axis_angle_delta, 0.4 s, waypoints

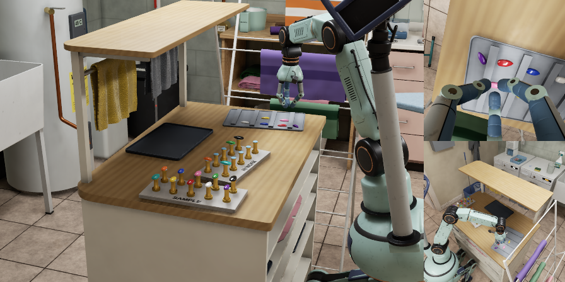R 327 -364 936, -1 0 -100, 99 -13 -1, 11, tips 0 -14 147, 12 7 146, -11 7 147. Base. Camera -60 1735 1600, 29 -89 -36, -95 -31 0

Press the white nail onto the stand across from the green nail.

position: 1.8 0.4 0.3; rotation: -0.02 0.15 -0.99 14.6; gripper: 3.1; thumb: 0.0 -1.8 -1.5; index: 0.5 0.3 -1.4; middle: -0.5 0.3 -1.4
